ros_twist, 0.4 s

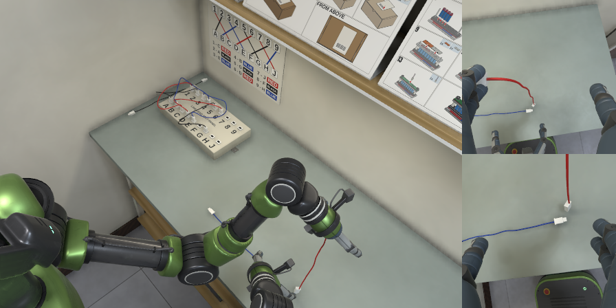R 515 -76 139, 52 13 -84, -12 -97 -23, 123, tips 0 -71 146, 12 69 146, -12 69 147. L 628 -149 361, 56 -8 -83, -22 -97 -5, 122, tips 0 71 146, 12 -69 147, -12 -69 146. Base. Camera 107 -370 1218, 43 49 -76, 76 -66 0

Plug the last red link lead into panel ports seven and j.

right_twist: {linear: {x: 0.000, y: 0.000, z: 0.000}, angular: {x: 0.00, y: 0.00, z: 0.00}}
right_gripper: {position: 0.123}
right_thumb: {thumb_x: 0.000, thumb_y: 0.000, thumb_z: 0.000}
right_index: {index_x: 0.000, index_y: 0.000, index_z: 0.000}
right_middle: {middle_x: 0.000, middle_y: 0.000, middle_z: 0.000}
left_twist: {linear: {x: 0.000, y: 0.004, z: 0.000}, angular: {x: 0.00, y: 0.00, z: 0.00}}
left_gripper: {position: 0.123}
left_thumb: {thumb_x: 0.000, thumb_y: 0.000, thumb_z: 0.000}
left_index: {index_x: 0.000, index_y: 0.000, index_z: 0.000}
left_middle: {middle_x: 0.000, middle_y: 0.000, middle_z: 0.000}
cmd_vel: {linear: {x: 0.000, y: 0.000}, angular: {z: 0.000}}
